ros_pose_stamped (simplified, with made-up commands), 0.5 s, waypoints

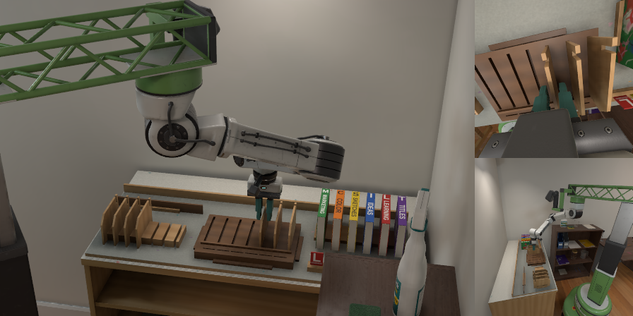R 694 236 111, 0 0 -100, 78 -62 0, 20. Base. Camera -151 -1291 1260, 39 79 -48, 89 -45 0
pose: {position: {x: 0.6942, y: 0.2355, z: 0.1113}, orientation: {x: 0.901, y: 0.434, z: -0.003, w: 0.001}}
gripper: {position: 0.0199}
base: {forward: 0.0000, left: 0.0000, turn_left: 0.000}

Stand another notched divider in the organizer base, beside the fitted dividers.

pose: {position: {x: 0.6469, y: 0.2658, z: 0.1572}, orientation: {x: 0.901, y: 0.435, z: -0.003, w: 0.000}}
